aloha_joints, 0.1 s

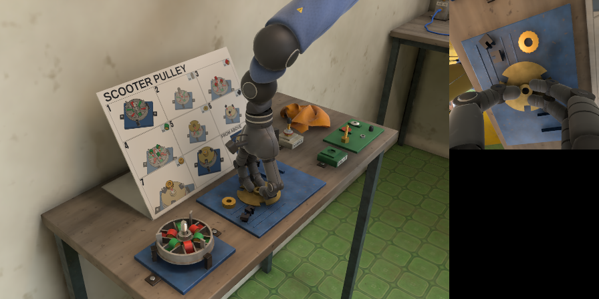R joints 130 21 -132 118 -50 25 -155, 642 -75 18, -8 2 -100, 91 -40 -8, 13, tips 0 -18 157, 15 18 161, -15 17 161. Torso joints 539. Base. Camera 194 655 642, 52 -68 -51, -79 -61 1
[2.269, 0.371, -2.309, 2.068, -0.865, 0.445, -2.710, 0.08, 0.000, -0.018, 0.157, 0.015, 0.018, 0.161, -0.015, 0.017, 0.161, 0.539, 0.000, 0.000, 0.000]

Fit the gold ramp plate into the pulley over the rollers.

[2.275, 0.374, -2.307, 2.069, -0.868, 0.451, -2.711, 0.00, 0.000, -0.006, 0.151, 0.015, 0.006, 0.154, -0.015, 0.006, 0.154, 0.539, 0.000, 0.000, 0.000]
